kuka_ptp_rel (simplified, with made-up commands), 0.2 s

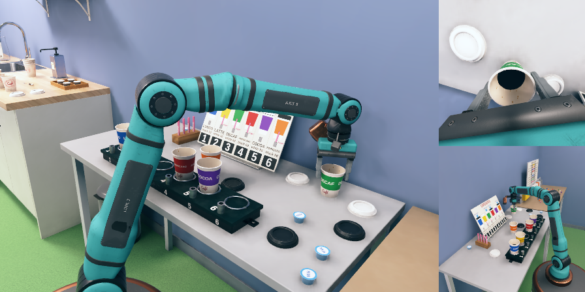R joints 7 15 86 0 79 -65, 802 -87 69, 0 0 -100, -85 53 0, 78. Base. Camera 60 -871 572, 37 85 -37, 92 -39 2

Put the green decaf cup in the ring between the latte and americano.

PTP_REL {A1 0.01, A2 -0.04, A3 -0.05, A4 -0.02, A5 0.06, A6 0.00}
GRIP(66.6)
